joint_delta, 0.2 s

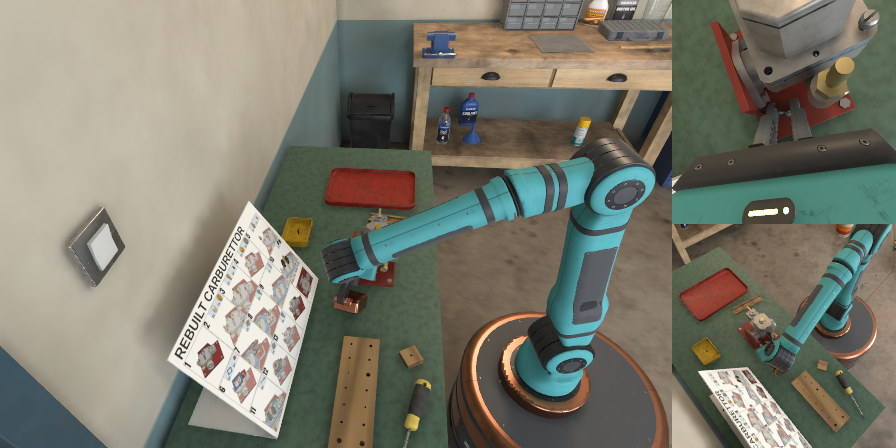R joints -27 4 110 -35 84 -57, 615 138 24, 4 -62 -78, -100 -7 0, 18. Camera 338 846 871, 33 -67 -66, -91 -41 -4

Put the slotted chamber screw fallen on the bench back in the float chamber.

R496498494502508498499
